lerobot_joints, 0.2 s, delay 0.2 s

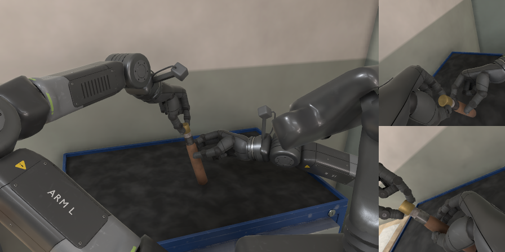R joints 86 21 -71 102 -128 34 -70, 503 168 102, -17 94 -29, 99 17 -1, 19, tips 15 29 124, 24 63 125, 6 64 125, -10 42 56, -22 42 51. L joints -12 130 36 103 136 -41 11, 498 200 178, 6 -32 -95, -90 39 -19, 8, tips 15 -30 124, 15 -62 125, 7 -45 62, -10 -43 56, -22 -42 51. Torso joints 206. Camera -214 222 494, 91 -5 -41, -4 -100 1
{"right_j1.pos": 86.0, "right_j2.pos": 20.6, "right_j3.pos": -71.5, "right_j4.pos": 102.2, "right_j5.pos": -128.3, "right_j6.pos": 34.2, "right_j7.pos": -70.1, "right_grip.pos": 20, "right_thumb_x.pos": 15.3, "right_thumb_y.pos": 29.4, "right_thumb_z.pos": 124.0, "right_index_x.pos": 23.7, "right_index_y.pos": 63.3, "right_index_z.pos": 125.0, "right_middle_x.pos": 5.9, "right_middle_y.pos": 63.8, "right_middle_z.pos": 124.8, "right_ring_x.pos": -10.0, "right_ring_y.pos": 42.1, "right_ring_z.pos": 56.2, "right_little_x.pos": -21.7, "right_little_y.pos": 41.5, "right_little_z.pos": 51.2, "left_j1.pos": -11.7, "left_j2.pos": 130.2, "left_j3.pos": 36.3, "left_j4.pos": 103.4, "left_j5.pos": 136.2, "left_j6.pos": -41.4, "left_j7.pos": 10.6, "left_grip.pos": 9, "left_thumb_x.pos": 15.1, "left_thumb_y.pos": -29.9, "left_thumb_z.pos": 123.9, "left_index_x.pos": 15.3, "left_index_y.pos": -61.7, "left_index_z.pos": 125.5, "left_middle_x.pos": 6.6, "left_middle_y.pos": -44.6, "left_middle_z.pos": 62.5, "left_ring_x.pos": -10.0, "left_ring_y.pos": -42.9, "left_ring_z.pos": 55.8, "left_little_x.pos": -21.9, "left_little_y.pos": -42.0, "left_little_z.pos": 50.6, "t1.pos": 206.2}

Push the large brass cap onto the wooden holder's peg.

{"right_j1.pos": 86.0, "right_j2.pos": 20.6, "right_j3.pos": -71.5, "right_j4.pos": 102.3, "right_j5.pos": -128.3, "right_j6.pos": 34.2, "right_j7.pos": -70.1, "right_grip.pos": 5, "right_thumb_x.pos": 18.2, "right_thumb_y.pos": 55.8, "right_thumb_z.pos": 114.1, "right_index_x.pos": 21.7, "right_index_y.pos": 49.9, "right_index_z.pos": 120.3, "right_middle_x.pos": 5.1, "right_middle_y.pos": 51.6, "right_middle_z.pos": 120.0, "right_ring_x.pos": -10.4, "right_ring_y.pos": 41.6, "right_ring_z.pos": 56.7, "right_little_x.pos": -21.1, "right_little_y.pos": 40.7, "right_little_z.pos": 51.9, "left_j1.pos": -11.9, "left_j2.pos": 130.2, "left_j3.pos": 36.0, "left_j4.pos": 104.0, "left_j5.pos": 135.7, "left_j6.pos": -40.5, "left_j7.pos": 10.9, "left_grip.pos": 7, "left_thumb_x.pos": 15.1, "left_thumb_y.pos": -28.8, "left_thumb_z.pos": 123.9, "left_index_x.pos": 15.3, "left_index_y.pos": -62.7, "left_index_z.pos": 125.5, "left_middle_x.pos": 6.6, "left_middle_y.pos": -44.6, "left_middle_z.pos": 62.4, "left_ring_x.pos": -10.1, "left_ring_y.pos": -43.2, "left_ring_z.pos": 55.7, "left_little_x.pos": -21.5, "left_little_y.pos": -42.0, "left_little_z.pos": 50.5, "t1.pos": 206.2}
